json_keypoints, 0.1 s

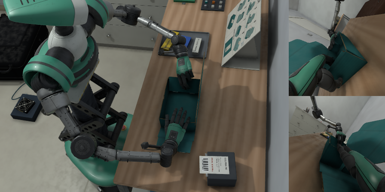R 515 -123 9, -8 52 -85, 8 86 51, 29, tips 56 104 73, 27 143 97, 4 153 102, -17 145 98, -40 121 86. L 524 132 44, 41 -25 -88, -8 95 -31, 29, tips 16 -28 123, 24 -72 125, 6 -71 124, -10 -44 57, -22 -41 53. Base. Camera 744 -859 1290, -26 56 -79, 95 29 -11
{"right": {"points": [523.7, -184.8, 111.2, 512.5, -143.8, -3.7, 516.6, -101.6, 21.5], "thumb": [55.9, 104.1, 73.3], "index": [26.7, 143.3, 96.5], "middle": [3.8, 153.5, 102.2], "ring": [-17.5, 144.7, 97.7], "little": [-39.7, 121.3, 86.1]}, "left": {"points": [474.6, 161.9, 149.0, 522.2, 154.8, 36.4, 526.0, 108.6, 51.4], "thumb": [15.6, -28.0, 123.1], "index": [23.9, -72.5, 125.2], "middle": [5.9, -70.9, 124.3], "ring": [-10.1, -43.8, 56.6], "little": [-21.7, -40.8, 53.0]}, "base": [0.0, 0.0, 0.000]}

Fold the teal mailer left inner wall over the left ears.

{"right": {"points": [524.6, -183.8, 105.1, 513.0, -145.2, -10.8, 517.3, -100.4, 15.3], "thumb": [59.3, 101.6, 74.9], "index": [26.7, 143.4, 96.4], "middle": [3.9, 153.4, 102.3], "ring": [-18.1, 144.5, 96.9], "little": [-39.5, 119.5, 88.2]}, "left": {"points": [478.9, 164.6, 131.7, 523.5, 149.3, 20.3, 526.2, 120.0, 29.7], "thumb": [15.6, -33.3, 122.2], "index": [22.8, -66.5, 124.1], "middle": [6.0, -64.9, 123.3], "ring": [-10.0, -42.6, 56.5], "little": [-21.3, -41.3, 52.5]}}
